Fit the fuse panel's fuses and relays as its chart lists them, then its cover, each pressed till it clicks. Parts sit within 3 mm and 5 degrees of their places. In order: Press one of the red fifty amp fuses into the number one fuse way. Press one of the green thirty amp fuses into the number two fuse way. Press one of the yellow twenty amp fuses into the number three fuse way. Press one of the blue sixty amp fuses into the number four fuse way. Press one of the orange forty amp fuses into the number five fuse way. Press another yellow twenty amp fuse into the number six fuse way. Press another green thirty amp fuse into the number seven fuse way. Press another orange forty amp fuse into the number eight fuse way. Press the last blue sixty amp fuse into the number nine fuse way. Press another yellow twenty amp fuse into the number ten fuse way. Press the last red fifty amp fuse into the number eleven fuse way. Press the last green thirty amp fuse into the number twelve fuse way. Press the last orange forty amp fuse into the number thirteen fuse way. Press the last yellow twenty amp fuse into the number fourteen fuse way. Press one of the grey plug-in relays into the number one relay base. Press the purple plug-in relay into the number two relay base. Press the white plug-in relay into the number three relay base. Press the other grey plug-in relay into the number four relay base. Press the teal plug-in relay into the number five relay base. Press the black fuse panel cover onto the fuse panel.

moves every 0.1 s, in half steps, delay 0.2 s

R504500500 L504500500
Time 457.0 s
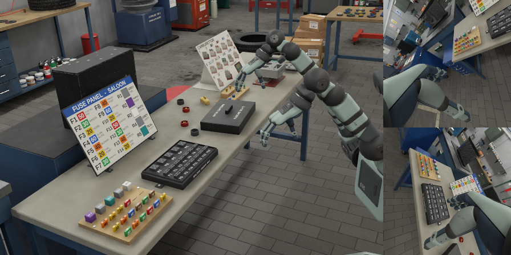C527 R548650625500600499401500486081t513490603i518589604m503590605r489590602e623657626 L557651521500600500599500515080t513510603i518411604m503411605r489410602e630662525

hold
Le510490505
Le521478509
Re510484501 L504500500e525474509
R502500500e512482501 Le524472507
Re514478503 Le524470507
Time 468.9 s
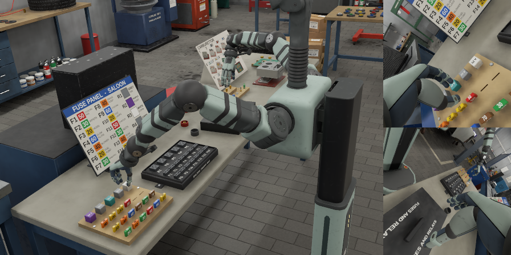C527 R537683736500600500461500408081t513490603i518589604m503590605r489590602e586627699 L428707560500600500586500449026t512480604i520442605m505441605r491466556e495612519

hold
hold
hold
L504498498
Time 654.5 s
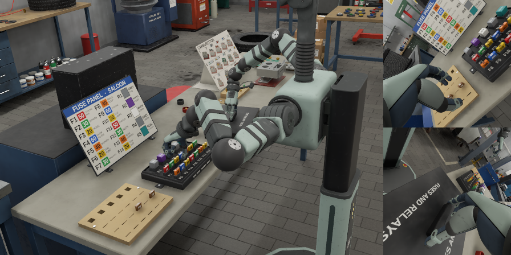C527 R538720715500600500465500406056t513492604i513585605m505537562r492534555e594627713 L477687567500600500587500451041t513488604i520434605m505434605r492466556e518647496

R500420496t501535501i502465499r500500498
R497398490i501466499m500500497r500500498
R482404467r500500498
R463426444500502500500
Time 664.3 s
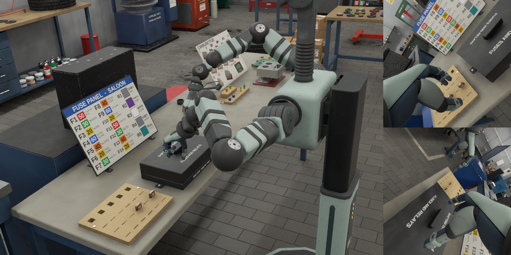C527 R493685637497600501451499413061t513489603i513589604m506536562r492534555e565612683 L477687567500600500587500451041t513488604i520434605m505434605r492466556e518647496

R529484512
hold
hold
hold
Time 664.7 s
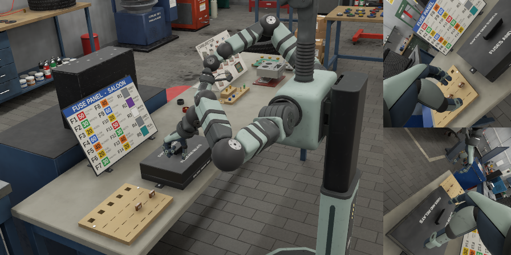C527 R503679642497600501451500413061t513489603i513589604m506536562r492534555e576606689 L477687567500600500587500451041t513488604i520434605m505434605r492466556e518647496

hold
hold
hold
hold
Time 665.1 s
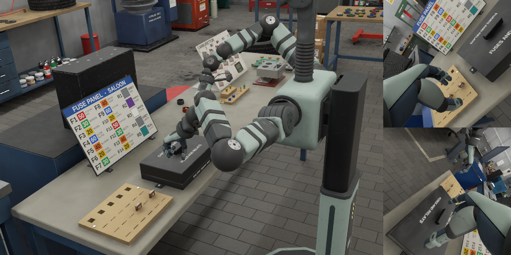C527 R503679642498600501451500413061t513489603i513589604m506536562r492534555e576606689 L477687567500600500587500451041t513488604i520434605m505434605r492466556e518647496

hold
hold
hold
hold
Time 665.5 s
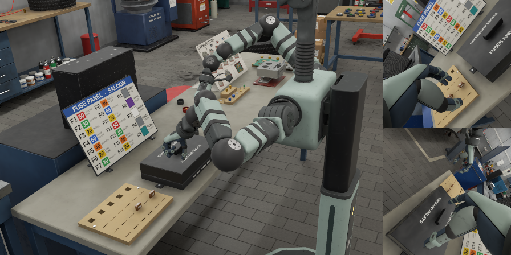C527 R503679642498600501451500413061t513489603i513589604m506536562r492534555e576606689 L476687567500600500587500451041t513488604i520434605m505434605r492466556e518647496

hold
hold
hold
hold
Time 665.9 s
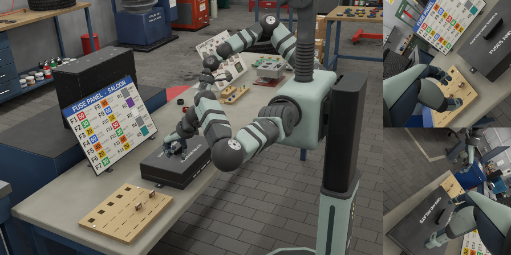C527 R503679642498600501451500413061t513489603i513589604m506536562r492534555e576606689 L477687567500600500587500451041t513488604i520434605m505434605r492466556e518647496

done
